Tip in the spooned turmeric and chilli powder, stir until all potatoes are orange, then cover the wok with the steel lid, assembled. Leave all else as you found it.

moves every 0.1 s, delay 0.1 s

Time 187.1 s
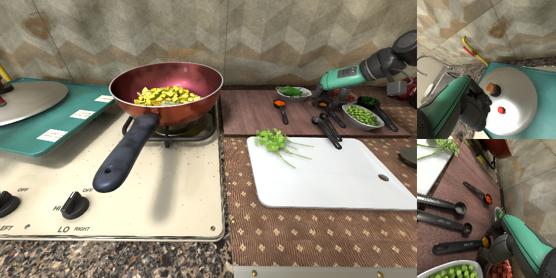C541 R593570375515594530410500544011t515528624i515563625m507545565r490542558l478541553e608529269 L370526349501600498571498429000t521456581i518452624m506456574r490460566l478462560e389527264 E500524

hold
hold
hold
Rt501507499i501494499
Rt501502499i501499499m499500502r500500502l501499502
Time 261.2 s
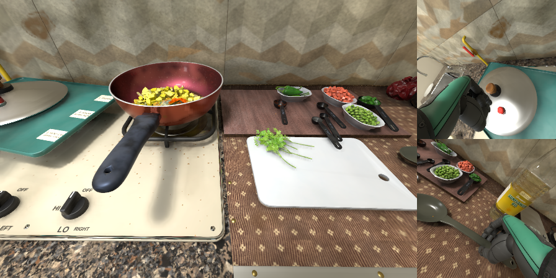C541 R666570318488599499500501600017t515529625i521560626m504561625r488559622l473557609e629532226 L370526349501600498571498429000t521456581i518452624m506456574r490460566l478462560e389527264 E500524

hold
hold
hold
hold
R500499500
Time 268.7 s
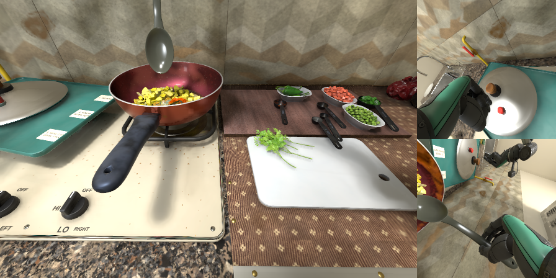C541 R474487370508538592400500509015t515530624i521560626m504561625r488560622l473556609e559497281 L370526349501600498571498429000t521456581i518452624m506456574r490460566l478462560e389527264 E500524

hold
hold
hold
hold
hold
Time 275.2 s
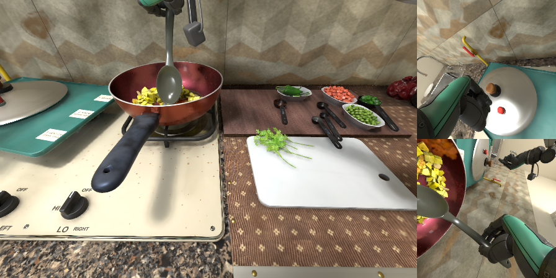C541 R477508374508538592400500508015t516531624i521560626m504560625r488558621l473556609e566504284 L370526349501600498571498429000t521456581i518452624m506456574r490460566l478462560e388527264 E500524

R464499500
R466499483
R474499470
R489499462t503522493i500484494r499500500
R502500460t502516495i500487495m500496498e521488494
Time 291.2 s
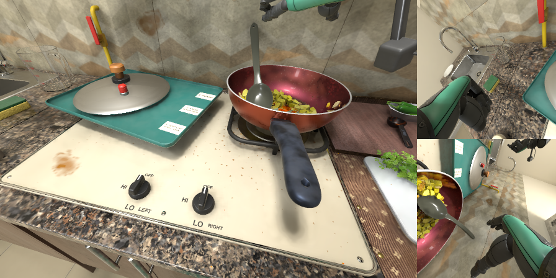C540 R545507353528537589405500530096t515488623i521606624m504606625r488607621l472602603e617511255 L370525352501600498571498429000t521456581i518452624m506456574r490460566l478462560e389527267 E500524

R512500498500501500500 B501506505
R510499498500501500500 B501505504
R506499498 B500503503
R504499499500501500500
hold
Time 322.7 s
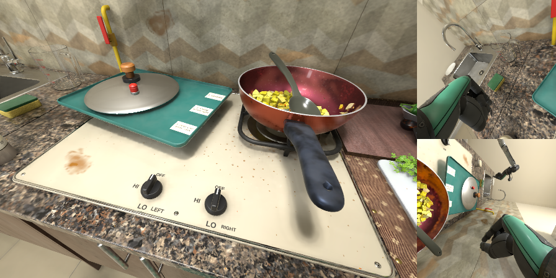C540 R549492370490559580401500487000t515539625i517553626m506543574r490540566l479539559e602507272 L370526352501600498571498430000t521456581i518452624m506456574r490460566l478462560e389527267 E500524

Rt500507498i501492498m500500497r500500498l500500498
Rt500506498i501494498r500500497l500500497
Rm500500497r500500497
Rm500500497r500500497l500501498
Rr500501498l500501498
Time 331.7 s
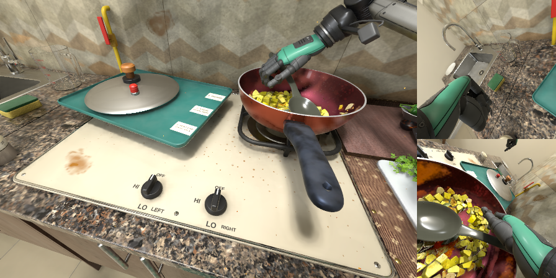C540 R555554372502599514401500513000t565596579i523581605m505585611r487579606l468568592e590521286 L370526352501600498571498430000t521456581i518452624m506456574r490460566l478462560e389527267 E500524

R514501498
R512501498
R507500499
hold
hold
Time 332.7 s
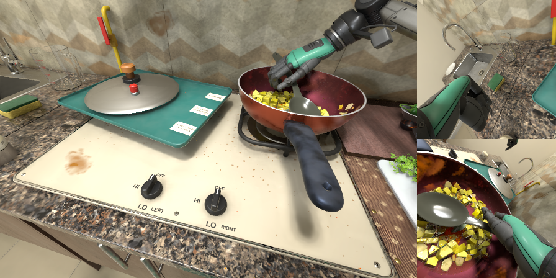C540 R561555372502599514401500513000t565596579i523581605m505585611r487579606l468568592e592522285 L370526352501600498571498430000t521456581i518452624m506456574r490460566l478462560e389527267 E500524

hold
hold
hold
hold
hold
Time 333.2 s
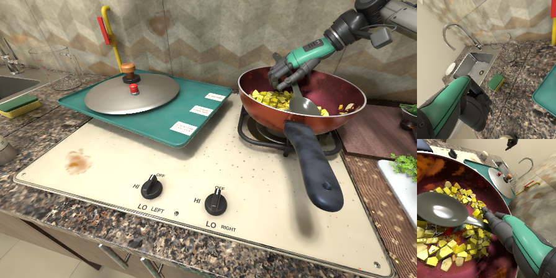C540 R561555372502599514401500513000t565596579i523581605m505585611r487579606l468568592e592522285 L370526352501600498571498430000t521456581i518452624m506456574r490460566l478462560e389527267 E500524

hold
Ri500498499m500498499r500498499l500499499
Ri500487493m500485492r501486492l501490493
hold
Ri500488492m500487491r501488491
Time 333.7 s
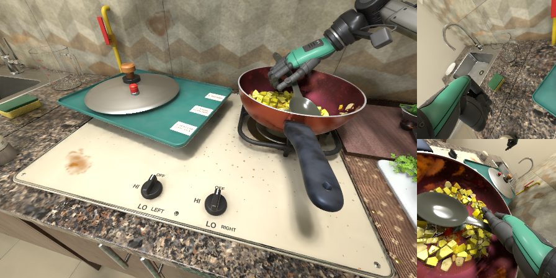C540 R561555372502599514401500513000t565596579i523576603m505579608r487573603l469565589e592522285 L370526352501600498571498430000t521456581i518452624m506456574r490460566l478462560e389527267 E500524

Ri500490491m500489490r500490490l500504503
Ri499491490m500490490r500491490
Ri499493490m500491489r500492489
Ri500494490m501493489r500494489
Ri501496495m501493488r500494489
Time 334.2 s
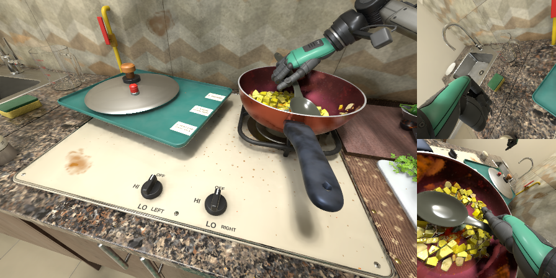C540 R561555372502599514401500513000t565596579i522558587m504559591r488555587l469564589e592522285 L370526352501600498571498430000t521456581i518452624m506456574r490460566l478462560e389527267 E500524

Ri500501503m500493488r500494488
Rm500494487r500494488
Ri500500499m500500499r500500499l500497498
Rt499500500i500499499m500501500r500501500
Ri500499498m500500499r500500499l500497498
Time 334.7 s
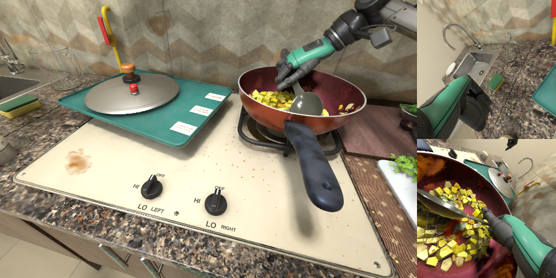C540 R561555372502599514401500513000t565596579i522557585m505550574r488547570l469563588e592522285 L370526352501600498571498430000t521456581i518452624m506456574r490460566l478462560e389527267 E500524

Rt498500500i500498497m500500498r500500499l500497498
Rt496501500m500500498r500500498l500496497
Rt495502499i500498496m500500497r500500498
Rt494503499i500498496m500500496r500500497l501497497
Rt495502499r500500497
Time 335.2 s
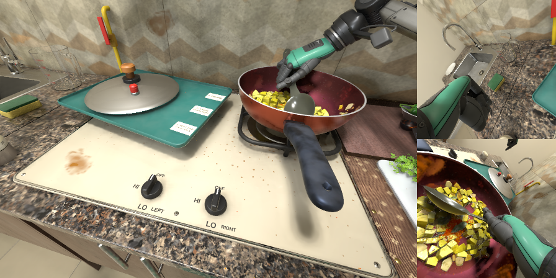C540 R561555372502599514401500513000t560597579i522554581m505550573r488548569l469557584e592522285 L370526352501600498571498430000t521456581i518452624m506456574r490460566l478462560e389527267 E500524

Ri500499497m500500497r500500497
Ri500499497m500500497r500500497l500498499
Rt499500500i500499497m500500497r500500497
Rt501500500i500499497m500500497l500499499
Rt504498501i500499497m500500497r500500497l500499499
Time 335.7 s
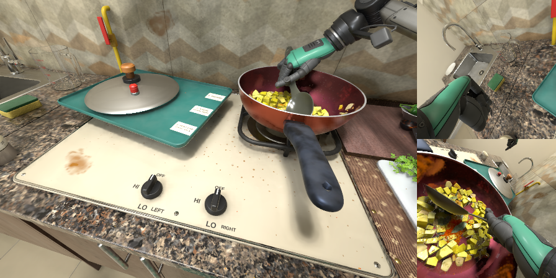C540 R561555372502599513401500513000t555600578i522552575m505550568r488548565l470554582e592522285 L370526352501600498571498430000t521456581i518452624m506456574r490460566l478462560e389527267 E500524

R500498500t507497502i500499497m500500497l500499499
R500497500t508496502i500499497m500500497r500500498l500499499
R500496499i500500497m500501497r500500498l500499499
R500495499i500500497m500501497r500500498l500499499
R501495500i500500497m500501497r500500498l500499499
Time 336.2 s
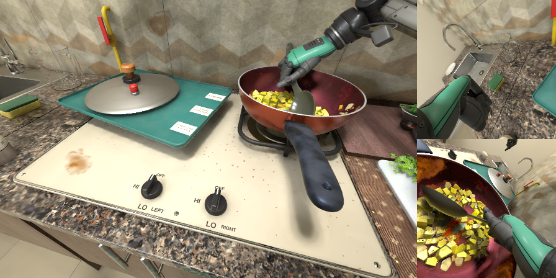C540 R561554372502599513401500513000t562597579i522550570m505549564r488548562l470553580e592521285 L370526352501600498571498430000t521456581i518452624m506456574r490460566l478462560e389527267 E500524

R500495500i501500497m500501497r500500498l500499499
R500495499i501500497m500501497r500500498l500499499
R500494499i500500497m500501497r500501498l500499499
R500494500i500500497m500501497r500501498l500499499
R500494500i500500497m500501497r500501497l500499499
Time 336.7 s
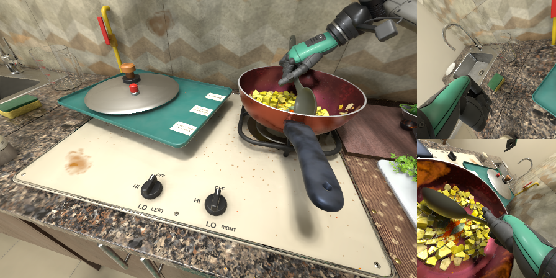C540 R561552371502599513401500513000t563596579i523550566m506548561r488547560l470552578e591520285 L370526352501600498571498430000t521456581i518452624m506456574r490460566l478462560e389527267 E500524

R500495500i500500497m500501497l500499499
R500496500m500501497l500499498
Ri500500497m500501497r499501497
R500499499m500501497
Ri500501497m500501497r500501497l500499498
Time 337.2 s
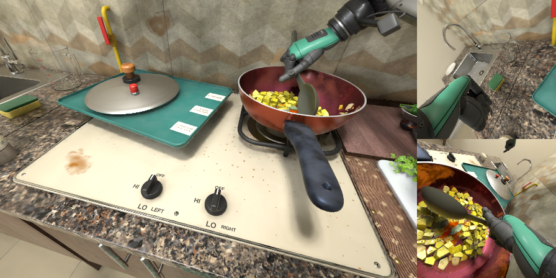C540 R561550372502599514401500513000t564596579i523549563m506547558r488546558l470550576e590520285 L370526352501600498571498430000t521456581i518452624m506456574r490460566l478462560e389527267 E500524

Ri500501498r500501497
Rm499501498r500500498
Ri500500498m499501498l500499499
Rr500501498
Rm500501498
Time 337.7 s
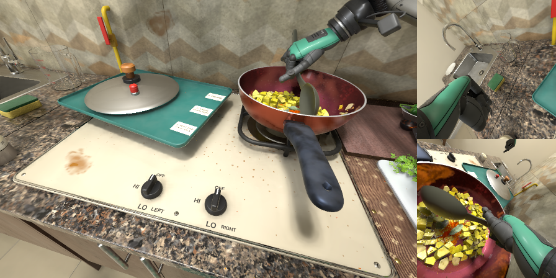C540 R561550372502599514401500513000t563596579i523549561m505546557r488545556l471549574e590520285 L370526352501600498571498430000t521456581i518452624m506456574r490460566l478462560e389527267 E500524

Ri500500498m500501498r500501498l500499499
hold
Rm500501498r500501498
Ri500501498m500501498l500499499
hold
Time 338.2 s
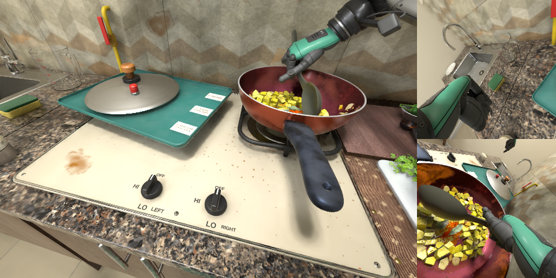C540 R561550372502599514401500513000t563596579i523548560m505545555r488544555l471548573e590520285 L370526352501600498571498430000t521456581i518452624m506456574r490460566l478462560e389527267 E500524

Rm500501498r500501498
Rl500500499
Ri500501498m500501498
hold
Rr500501498l500500499
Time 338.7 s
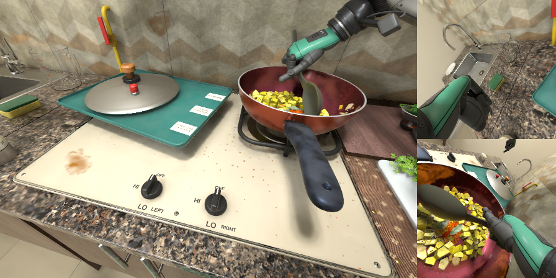C540 R561550372502599514401500513000t563597579i523547559m505545554r488544553l471547571e590520285 L370526352501600498571498430000t521456581i518452624m506456574r490460566l478462560e389527267 E500524

R500499500
R500495502503499500500i501501498
R500489504506499500500l500500499
R500481507509498499500r499501498
R500476510512498499500i500501498
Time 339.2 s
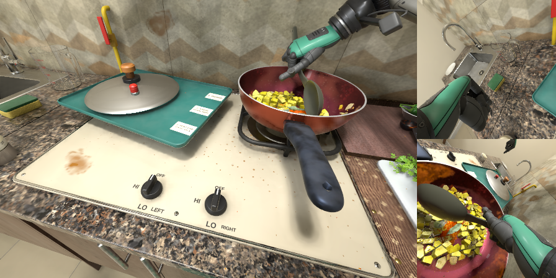C540 R561548373501598517401499512000t563597579i523547558m505545554r488544553l471547570e591519285 L370527352501600498571498430000t521456581i518452624m506456574r490460566l478462560e389527267 E500524

R499473510514498499500l500500499e504490496
R499472510516497499500i500501500m500501500r500501500e507490494
R500471509516497498500l500500499e507490492
R500471507517497499500i500501499l500500499
R499472505518497499500i500501499r500501500l500500498
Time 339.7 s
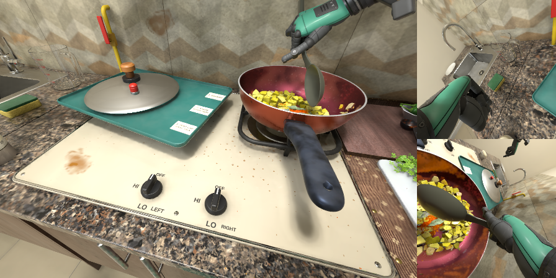C541 R561534379503591541400500507000t563597579i523547559m505545554r487543553l471547569e592514283 L370526352501600498571498430000t521456581i518452624m506456574r490460566l478462560e389527266 E500524

R500477503518497499500
R500480501519497499500i500501497m500502498r500501497
R500485498519497500500l500500499
R500489494519497500500
R500491492519497500500r500501498l500500499
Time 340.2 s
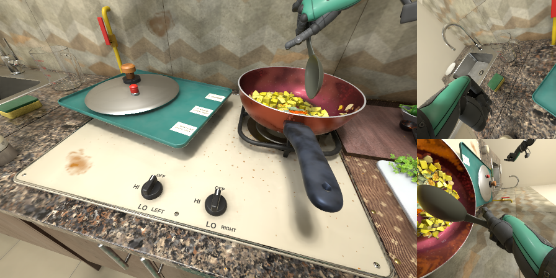C540 R560523382501573568400500502000t563596579i523546558m505545553r488543552l471547567e602516276 L370527352501600498571498430000t521456581i518452624m506456574r490460566l478462560e389527267 E500524

R500494491518497500500r500501498e523510480
R500497491516498501500l500500499
R501504493512498501500r500501498
R500511495508498500500l500500499
R500515498r500502498
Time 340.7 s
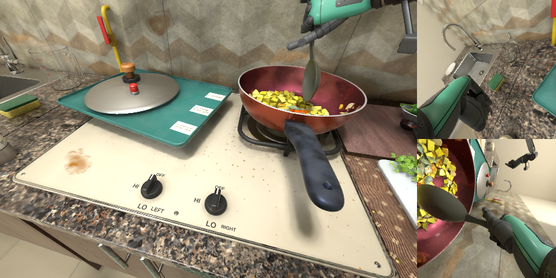C540 R560520378497548587400500497000t563597579i523546557m505545553r488543551l471547566e615523265 L370526352501600498571498430000t521456581i518452624m506456574r490460566l478462560e389527267 E500524

R500514499501500500500l500500499
R500509500
R500504500
Rr500501498l500500499
hold
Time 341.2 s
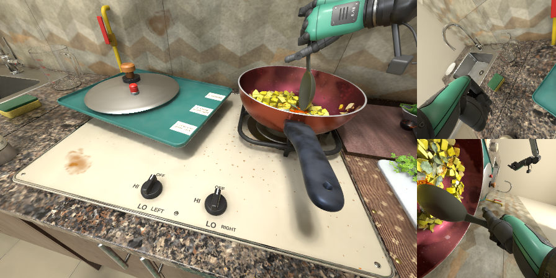C540 R560525378497547588400500497000t563597579i523546557m505545553r488543551l471546566e616525264 L370526352501600498571498430000t521456581i518452624m506456574r490460566l478462560e389527267 E500524

hold
Rr499501498l500500499
hold
R500501499
R500503499
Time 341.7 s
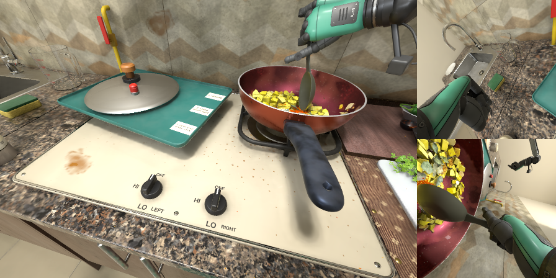C540 R560525378497547588400500497000t563597579i523546557m505545553r487543550l471546566e615525264 L370526352501600498571498430000t521456581i518452624m506456574r490460566l478462560e389527267 E500524

R500504500l500500499
R500499500
Ri500502498
Rr500501498
hold
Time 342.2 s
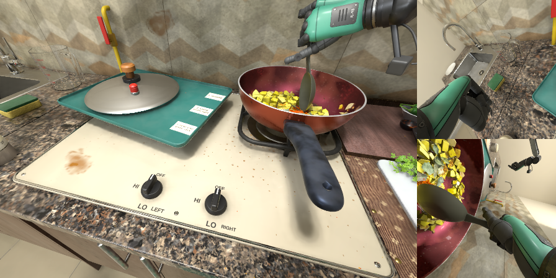C540 R560525378497547588400500497000t563597579i523546557m505545553r487543550l471545565e615525265 L370526352501600498571498430000t521456581i518452624m506456574r490460566l478462560e389527267 E500524

Rl500500499
Rr500502498
hold
hold
hold
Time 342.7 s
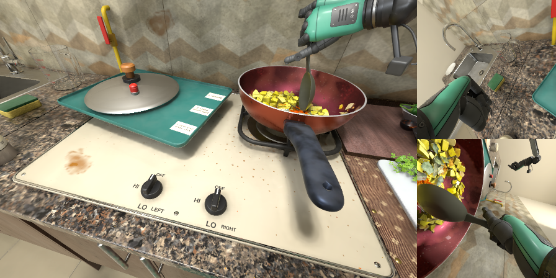C540 R560525378497547588400500497000t563597579i523546557m505545553r487543550l471545565e616525264 L370526352501600498571498430000t521456581i518452624m506456574r490460566l478462560e389527267 E500524

Rl500500499
hold
hold
hold
hold
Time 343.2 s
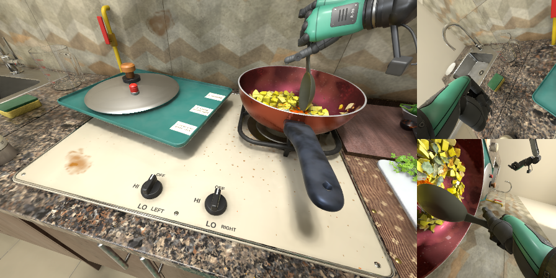C540 R560525378497547588400500497000t563597579i523546557m505545553r487543550l471545565e616525264 L370526352501600498571498430000t521456581i518452624m506456574r490460566l478462560e389527267 E500524

hold
hold
hold
hold
hold
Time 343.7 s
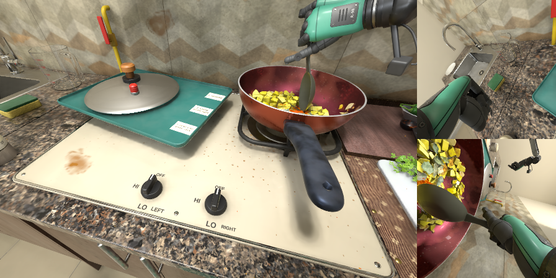C540 R560525378497547588400500497000t563597579i523546557m505545553r487543550l471545565e616525264 L370526352501600498571498430000t521456581i518452624m506456574r490460566l478462560e389527267 E500524

hold
hold
hold
hold
hold
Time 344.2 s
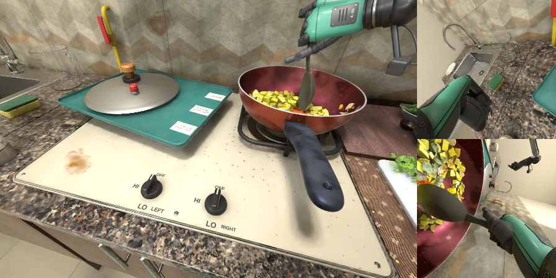C540 R560525378497547588400500497000t563597579i523546557m505545553r487543550l471545565e616525264 L370526352501600498571498430000t521456581i518452624m506456574r490460566l478462560e389527267 E500524

hold
hold
hold
hold
hold
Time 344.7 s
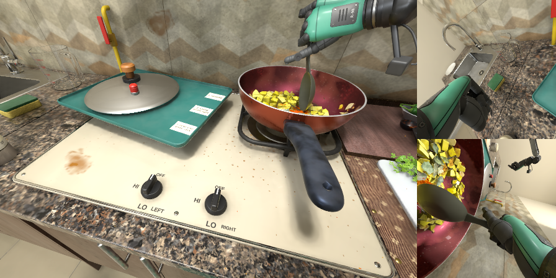C540 R560525378497547588400500497000t563597579i523546557m505545553r487543550l471545565e616525264 L370526352501600498571498430000t521456581i518452624m506456574r490460566l478462560e389527267 E500524

hold
hold
hold
hold
hold
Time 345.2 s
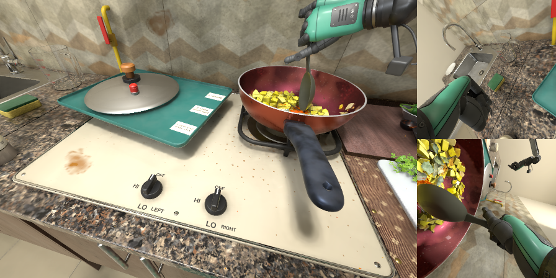C540 R560525378497547588400500497000t563597579i523546557m505545553r487543550l471545565e616525264 L370526352501600498571498430000t521456581i518452624m506456574r490460566l478462560e389527267 E500524

hold
hold
hold
hold
hold
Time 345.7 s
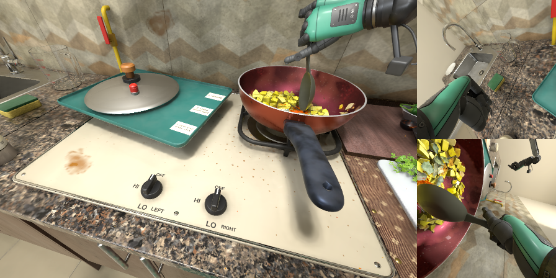C540 R560525378497547588400500497000t563597579i523546557m505545553r487543550l471545565e616525264 L370526352501600498571498430000t521456581i518452624m506456574r490460566l478462560e389527267 E500524

hold
hold
hold
hold
hold
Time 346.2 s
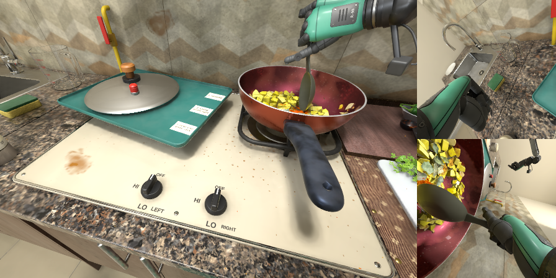C540 R560525378497547588400500497000t563597579i523546557m505545553r487543550l471545565e616525264 L370526352501600498571498430000t521456581i518452624m506456574r490460566l478462560e389527267 E500524

hold
hold
hold
hold
hold
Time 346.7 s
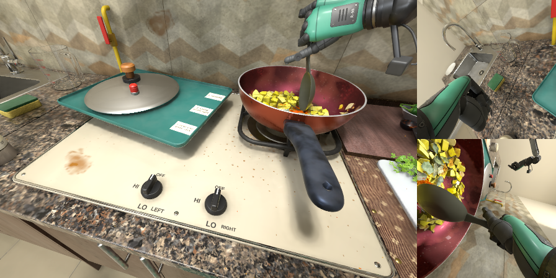C540 R560525378497547588400500497000t563597579i523546557m505545553r487543550l471545565e616525264 L370526352501600498571498430000t521456581i518452624m506456574r490460566l478462560e389527267 E500524

hold
R500500500
R500502500
R500503500
R501504499
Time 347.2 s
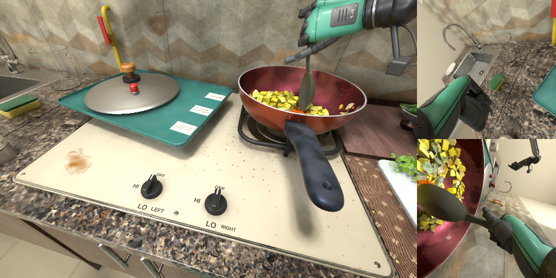C540 R560526378497547588400500497000t563597579i523546557m505545553r487543550l471545565e616525264 L370526352501600498571498430000t521456581i518452624m506456574r490460566l478462560e389527267 E500524

R501504499
R500499500
hold
hold
hold
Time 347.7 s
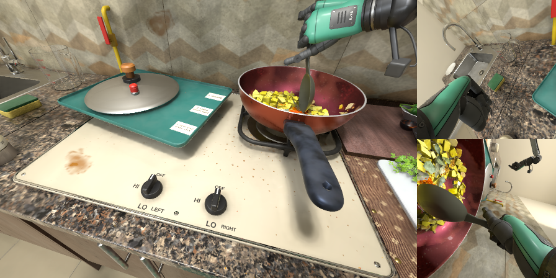C540 R560526378497547588400500497000t563597579i523546557m505545553r487543550l471545565e616525265 L370526352501600498571498430000t521456581i518452624m506456574r490460566l478462560e389527267 E500524

hold
hold
hold
hold
hold
